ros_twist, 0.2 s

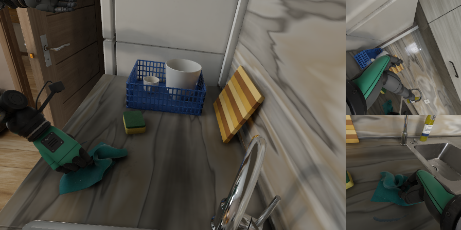R 391 -330 15, 48 5 -87, 11 -99 0, 0, tips 17 39 123, 16 54 124, 6 45 63, -10 43 56, -22 42 51. L 508 69 368, -7 -98 17, -99 8 7, 96, tips 15 12 123, 21 -106 124, 4 -106 125, -13 -107 122, -28 -104 102. Camera 232 -758 462, 62 56 -55, 72 -69 11

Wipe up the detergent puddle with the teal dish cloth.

right_twist: {linear: {x: 0.038, y: -0.100, z: 0.050}, angular: {x: 0.00, y: 0.00, z: 0.00}}
right_gripper: {position: 0.000}
right_thumb: {thumb_x: 0.000, thumb_y: 0.000, thumb_z: 0.000}
right_index: {index_x: 0.000, index_y: 0.000, index_z: 0.000}
right_middle: {middle_x: 0.000, middle_y: 0.000, middle_z: 0.000}
right_ring: {ring_x: 0.000, ring_y: 0.000, ring_z: 0.000}
right_little: {little_x: 0.000, little_y: 0.000, little_z: 0.000}
left_twist: {linear: {x: 0.000, y: 0.001, z: 0.000}, angular: {x: 0.00, y: 0.00, z: 0.00}}
left_gripper: {position: 0.096}
left_thumb: {thumb_x: 0.000, thumb_y: 0.000, thumb_z: 0.000}
left_index: {index_x: 0.000, index_y: 0.000, index_z: 0.000}
left_middle: {middle_x: 0.000, middle_y: 0.000, middle_z: 0.000}
left_ring: {ring_x: 0.000, ring_y: 0.000, ring_z: 0.000}
left_little: {little_x: 0.000, little_y: 0.000, little_z: 0.000}
